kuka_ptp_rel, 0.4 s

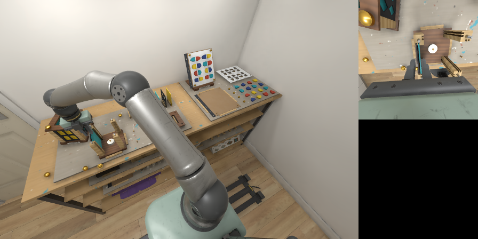R joints -16 48 34 73 -27 67 52, 555 360 169, 1 0 -100, 0 -100 0, 14. Torso joints 578. Base. Camera 2 116 726, 58 -29 -76, -44 -90 0

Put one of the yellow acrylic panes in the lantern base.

PTP_REL {A1 6.66, A2 -1.47, A3 0.00, A4 -1.77, A5 1.69, A6 2.89, A7 -8.04}
GRIP(22.2)
